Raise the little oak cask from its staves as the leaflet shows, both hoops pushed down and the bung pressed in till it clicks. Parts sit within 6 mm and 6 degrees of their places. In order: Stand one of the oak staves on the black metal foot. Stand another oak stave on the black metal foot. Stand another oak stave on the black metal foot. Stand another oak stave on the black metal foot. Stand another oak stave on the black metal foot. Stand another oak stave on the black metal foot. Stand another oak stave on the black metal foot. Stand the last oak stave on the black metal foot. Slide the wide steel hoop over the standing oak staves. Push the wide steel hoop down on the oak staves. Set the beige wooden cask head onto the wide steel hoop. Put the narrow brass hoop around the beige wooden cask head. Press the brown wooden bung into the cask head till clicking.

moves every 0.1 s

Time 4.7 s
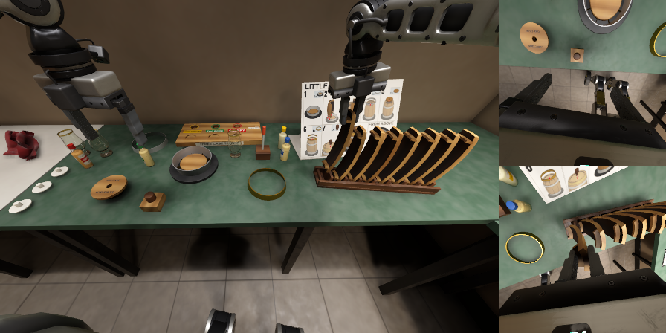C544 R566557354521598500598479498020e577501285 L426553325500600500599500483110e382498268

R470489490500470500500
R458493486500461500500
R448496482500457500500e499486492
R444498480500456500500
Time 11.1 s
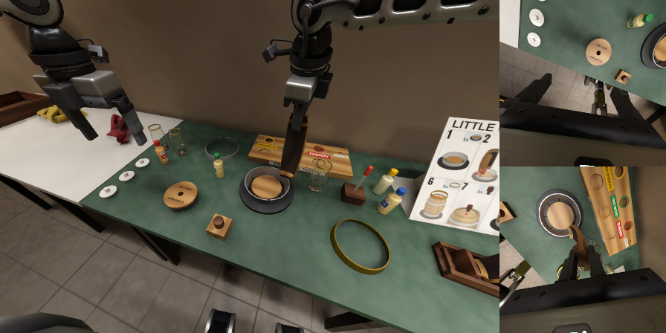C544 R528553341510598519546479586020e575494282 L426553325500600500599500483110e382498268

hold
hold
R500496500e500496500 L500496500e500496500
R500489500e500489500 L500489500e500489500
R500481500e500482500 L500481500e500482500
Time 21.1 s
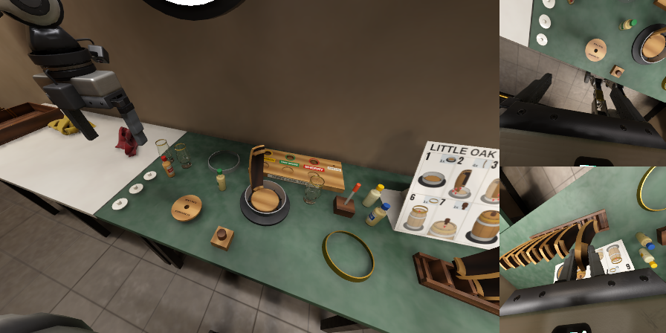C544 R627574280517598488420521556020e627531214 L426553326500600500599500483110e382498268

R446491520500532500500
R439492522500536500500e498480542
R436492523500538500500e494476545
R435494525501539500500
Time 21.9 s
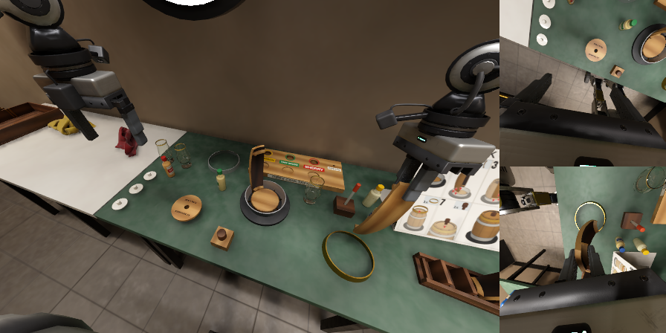C544 R572569302497598478517522596020e618515253 L426553325500600500599500483110e382498268

R436500531501539500500e472487541
R437500532501539501500e469490539
R437500534501539501500e465490537
R437500534501539501500
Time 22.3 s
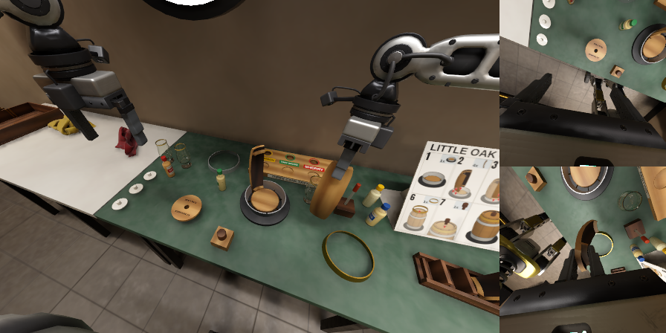C544 R544569316486598484567521571020e604510271 L426553325500600500599500483110e382498268

R438501534501538500500
R438501534501538500500
R438501535501538501500
R439502536501538501500
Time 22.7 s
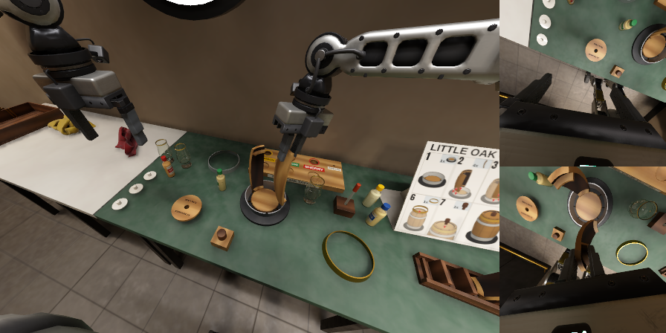C544 R517569330480598494595521524020e585507285 L426553325500600500599500483110e382498268

R442504537501538500500e443496520
R450507536501535500500e445499515
R461508534502530500500
R475507526502522500500
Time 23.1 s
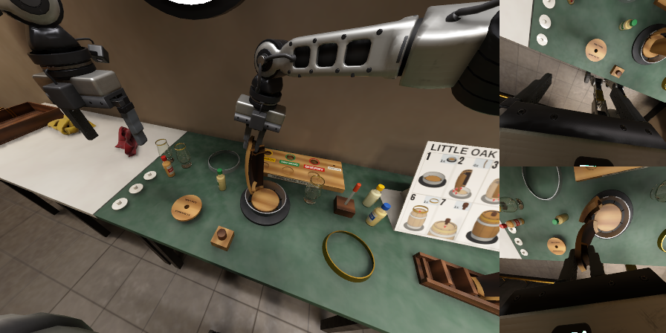C544 R498572344480598504595520477020e562508292 L426553325500600500599500483110e383498268

R487505517501514500500
R495502509501507501500
hold
hold
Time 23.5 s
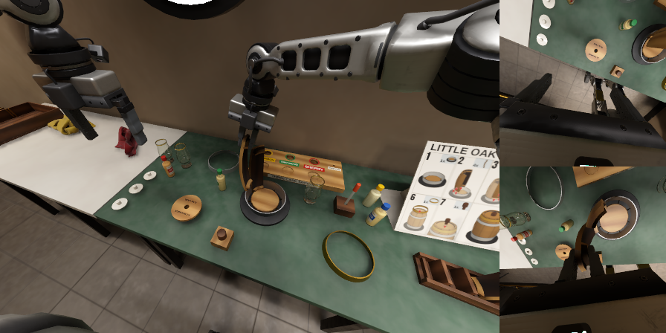C544 R495573348480598507592521468020e556509293 L426553325500600500599500483110e382498268

hold
R503507500500500499500
R505515499
R504522499
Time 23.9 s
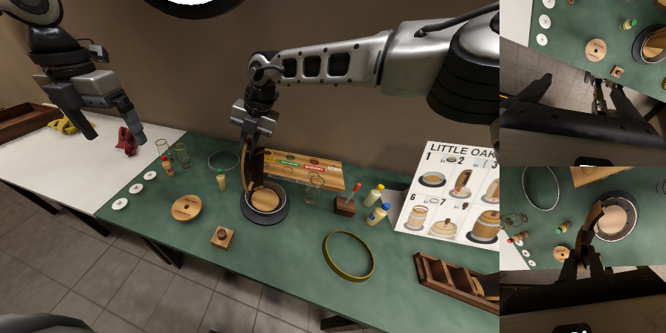C544 R496577347481598507593521468020e557510293 L426553325500600500599500483110e382498268

R502524500500500499500
R501521499
R500516500500500499500
R501513500
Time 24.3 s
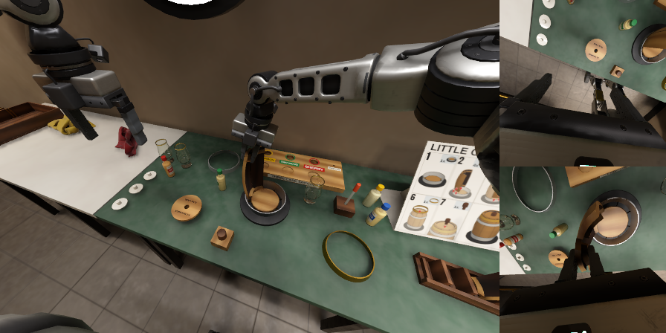C544 R497586347482598507593519468020e557515294 L426553325500600500599500483110e382498268

R501510500
R501506500500500499500
hold
hold
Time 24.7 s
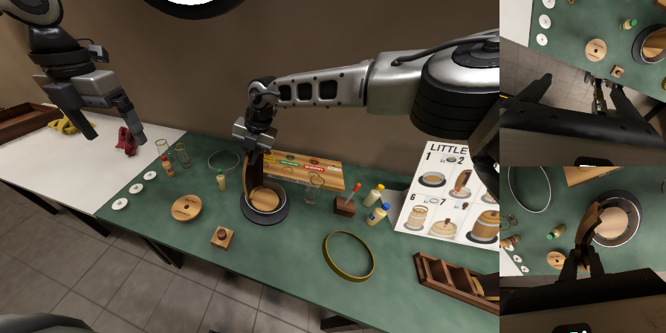C544 R497588347483598506593519468020e556516295 L426553325500600500599500483110e382498268

R500501500500500500500
R500501500500500500516
hold
hold
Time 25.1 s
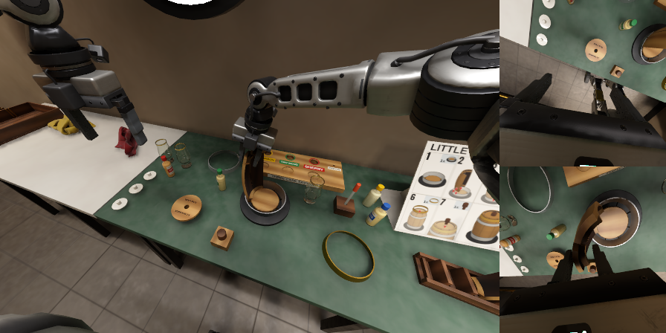C544 R497588347483598506593519468036e556516295 L426553325500600500599500483110e382498268

hold
R500498500
R501491500
R503484499
R507479497
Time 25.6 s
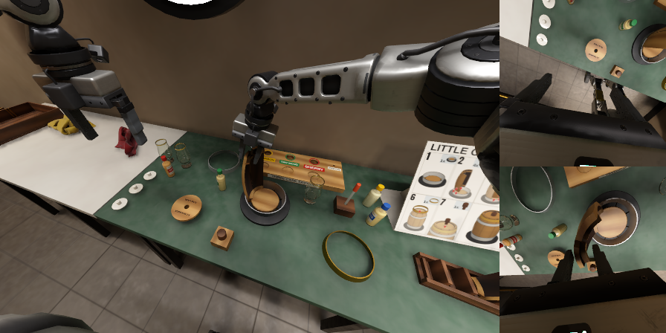C544 R498585347482598507593519468036e557514294 L426553325500600500599500483110e382498268

R513478494
R526483487499500499500
R540489480499501497500
R551493475499501496500
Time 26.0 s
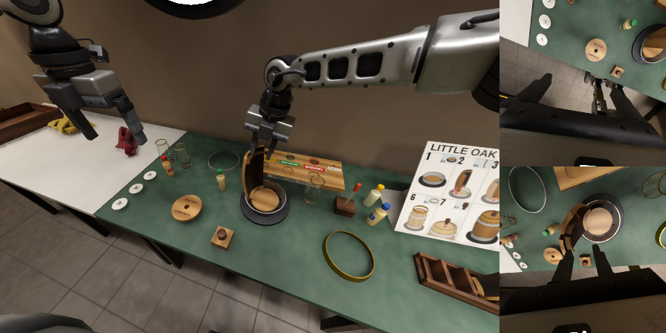C544 R509577341485599506593517468036e569506290 L426553325500600500599500483110e382498268

R557496471498501496500
R560497469498501496500e548485473
R560498469498501496500e545487470
R560498470498501496500
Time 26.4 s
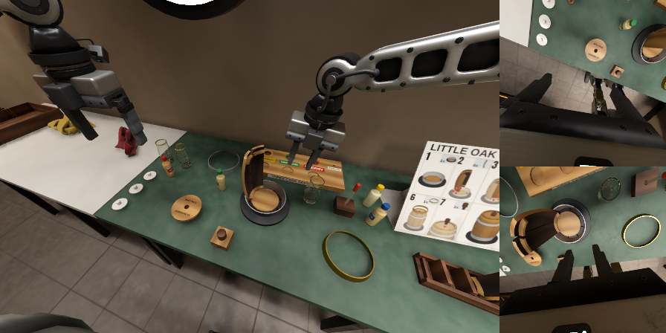C544 R534576328490599504593511466036e590500279 L426553325500600500599500483110e382498268

R560499470498501495500
R561500470497501495500
R561500469497501494500e540511461
R561500469497502494500e539519459
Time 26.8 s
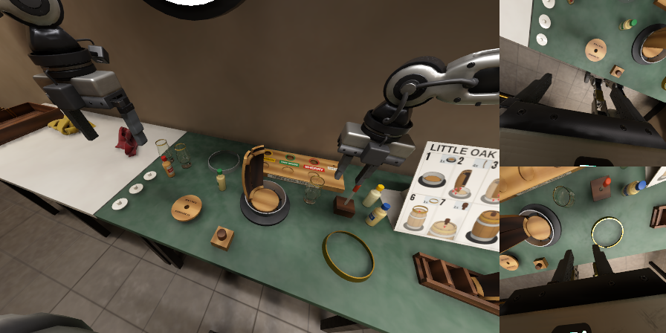C544 R560575315497600502593503464036e608501262 L426553325500600500599500483110e382498268

R561501470497502494500e536523457
R562501470497501494500e532528455
R562500470498501493500e526528454
R562500469497502493500
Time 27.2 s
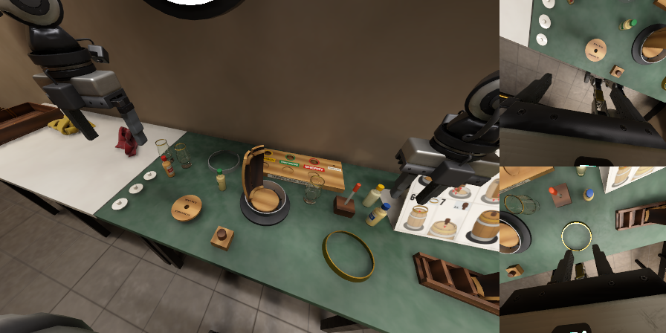C544 R586575301505600498592495462036e622513241 L426553325500600500599500483110e382498268

R561500470497502494500
R562500470497501495500
R563499470497501494500
R562500471498501494500
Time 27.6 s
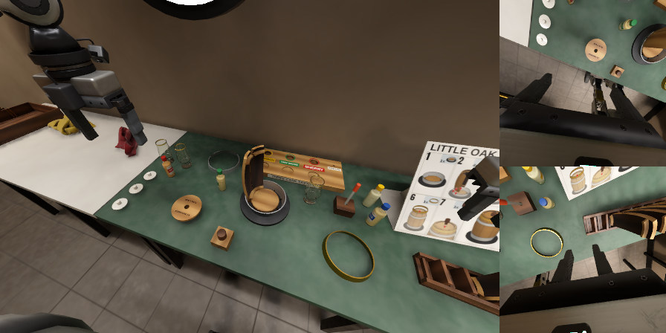C544 R613575288513599495591486460036e627525222 L426553325500600500599500483110e382498268

R561501471498501495500
R558503472497501496500
R553504475498501496500
R539503481498501497500
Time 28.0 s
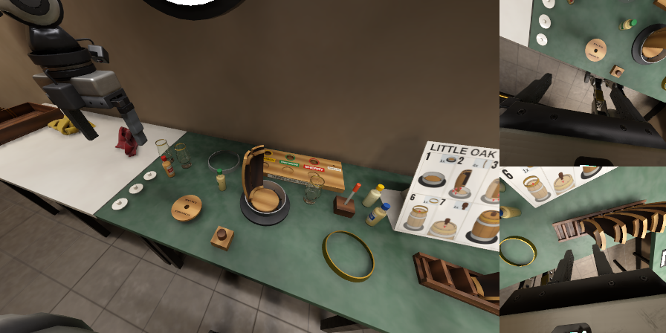C544 R637576276518598493589481460036e626535209 L426553325500600500599500483110e382498268

R525502488
R512501495
R504500499
hold
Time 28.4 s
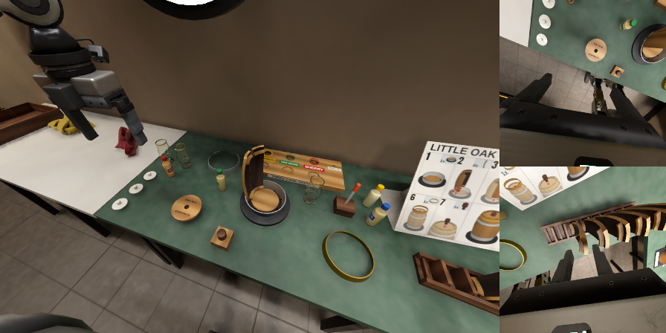C544 R643577273519598491589479459036e625537207 L426553325500600500599500483110e382498268

hold
R502506499
R503514499
R504520498
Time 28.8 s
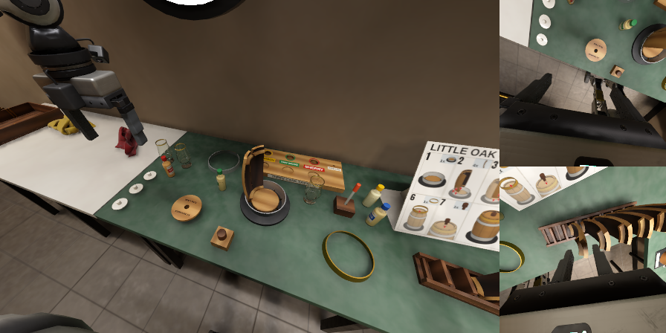C544 R644580272519598491589479459036e625537207 L426553325500600500599500483110e382498268

R504523498
R504521498
R503515498
R502508499
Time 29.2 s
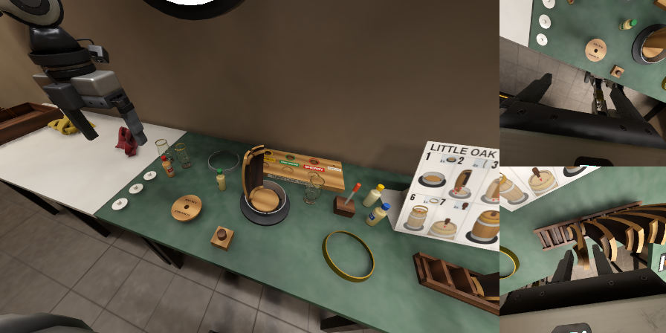C544 R646589271519598491589479459036e625538205 L426553325500600500599500483110e382498268

hold
hold
R499500500500500499464
hold
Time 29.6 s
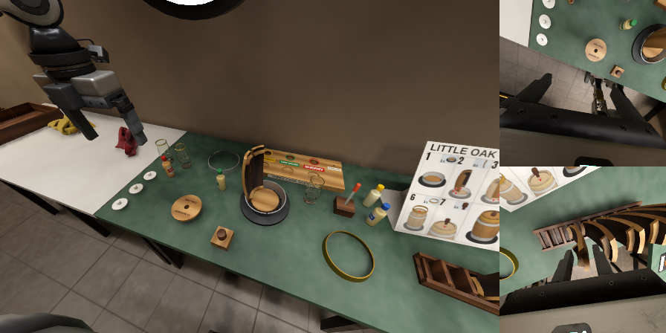C544 R646589272520598491589478459022e625538205 L426553325500600500599500483110e382498268

R500500500
hold
hold
hold
R500492500
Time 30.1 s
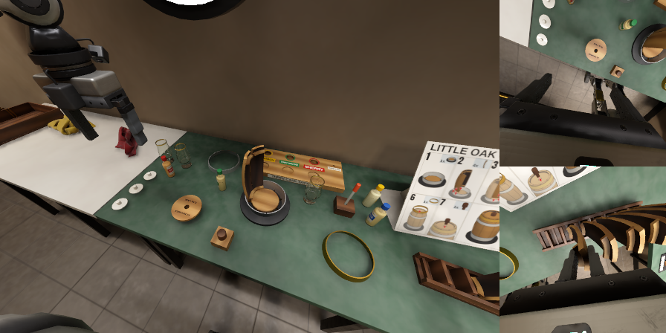C544 R646589272520598491589478459020e625538205 L426553325500600500599500483110e382498268

R500482500
R499473500
R497468502500499500500
R487474507500496500500
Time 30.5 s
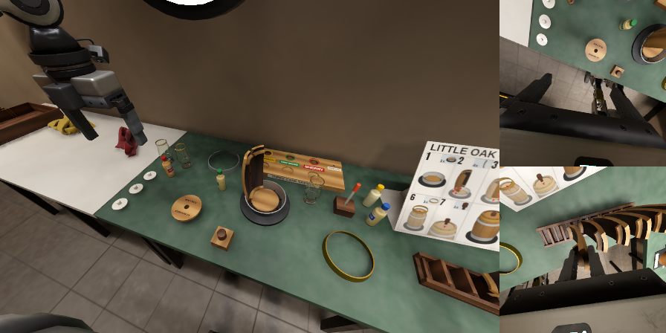C544 R645578272520598491589478460020e625537206 L426553325500600500599500483110e382498268

R475484514500492500500
R461489522500487500500
R449490527499483501500
R443492530500480500500
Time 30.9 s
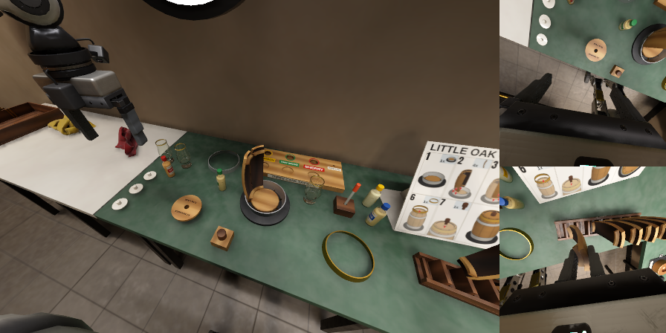C544 R629572281521598495595478477020e627531213 L426553325500600500599500483110e382498268

R441494532500480500500
R440495532500480501500e498473540
R441496533500479501500e494471544
R441497533501478501500e488472548
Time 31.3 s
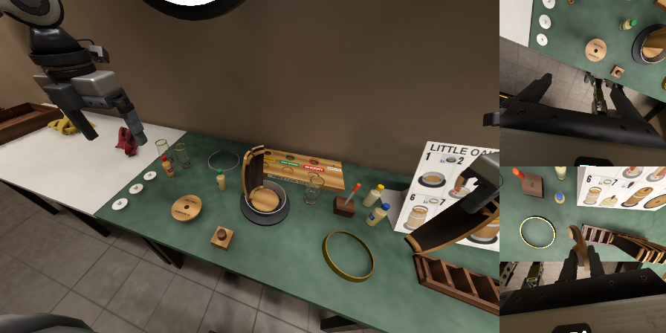C544 R604570295522598501597478508020e626520231 L426553325500600500599500483110e382498268

R440498533500478501500
R440499533500479501500
R440500533501479501500
R440500533501478500500
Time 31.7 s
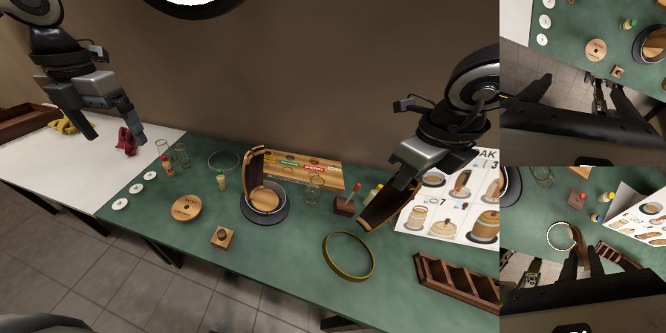C544 R578569309520598508590478538020e617511253 L426553325500600500599500483110e382498268

R440499534500478500500e464487549
R441499535500479501500e461489545
R442499537501479501500e459494541
R445500541501479501500e456499538
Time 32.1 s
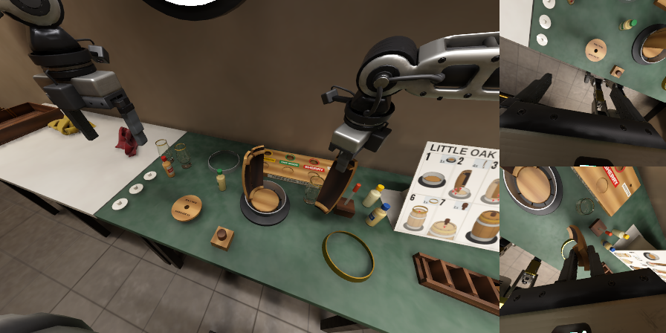C544 R552569324516598514573479565020e600507274 L426553326500600500599500483110e382498268

R448500545501479501500
R451501549501479500500
R455503551501480500500
R460506549501481501500
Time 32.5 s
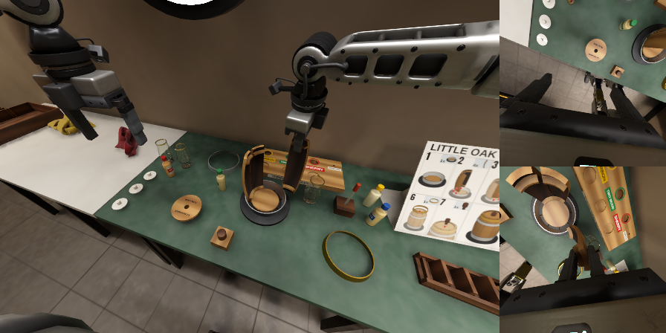C544 R533570342512598517552479583020e579510288 L426553325500600500599500483110e382498268

R466508543501483501500
R476507532501488500500
R487505521502493500500
R495502511
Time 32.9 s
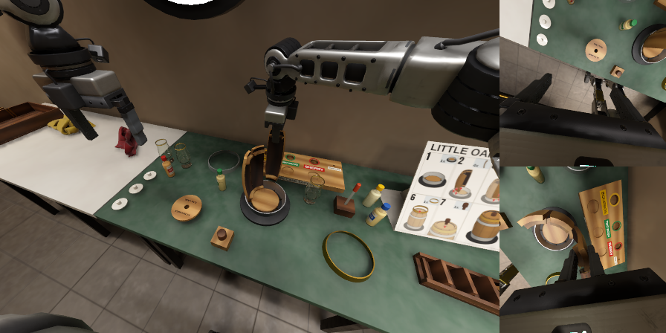C544 R519573358507598520533479592020e564516294 L426553325500600500599500483110e383498268

R500501503501499500500
hold
hold
R500507499499500500500
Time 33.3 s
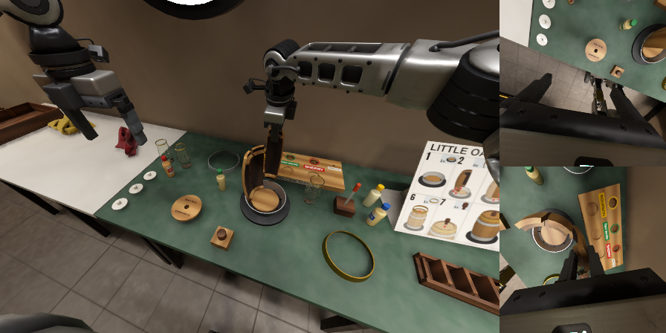C544 R519574359507598521532478592020e563516294 L426553325500600500599500483110e382498268

R499514496
R499521496499501500500
R499523498
R499521499499500501500
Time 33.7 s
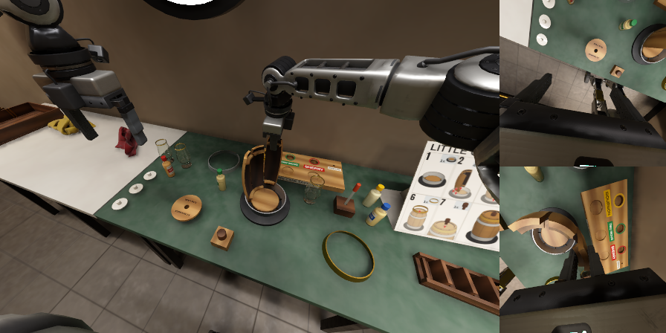C544 R518581358507598519532480592020e563520295 L426553325500600500599500483110e382498268

R500516499
R501512500499500500500
R500509500
R499506500
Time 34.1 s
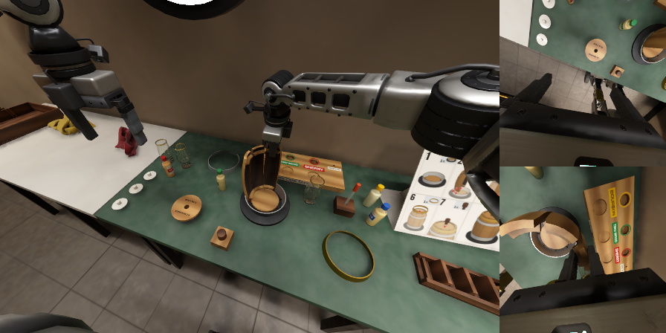C544 R518588358506598518532481593020e563524295 L426553325500600500599500483110e382498268

R500502500
hold
hold
R500501500500500500516 L496504505
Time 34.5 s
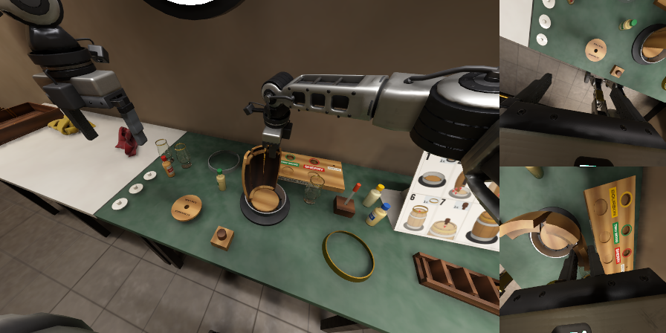C544 R518588358506598518532481593020e563524295 L426553326500600500599500483110e382498268

R500499500 L491510511
R500493499 L484518520
R499484497 L477525529
R501479495500499500500 L472530535
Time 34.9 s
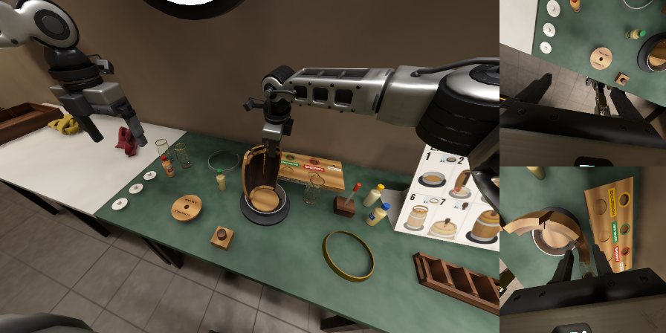C544 R518584357506598518532481593036e564522295 L418562336500600499599500483110e383500272

R505477493500498500500 L469533538
R518482487499495500500 L471532537
R532488480497490501500 L474528533
R545492475496486501500 L482519524
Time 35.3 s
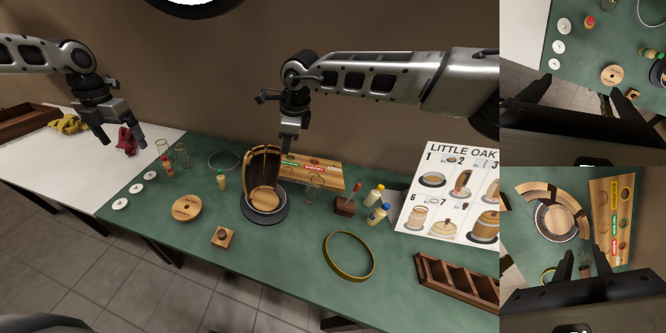C544 R528577350504599516522484596036e575517292 L406575351500600499599500483110e388504282

R553493471496483501500e555493475 L490511515
R556494468495482500500 L495505507
R557495468494481500500
R558497469494479500500
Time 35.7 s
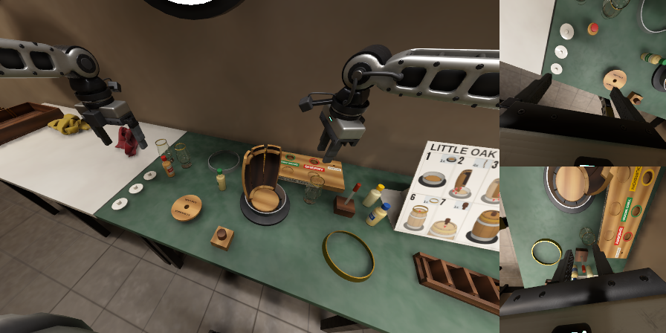C544 R553574336499600510494490599036e598515279 L404577354500600500599500483110e389506285

R559498469494477499500
R559498469493475498500
R559497470493474497500e528503465
R559497470494474497500e525502463
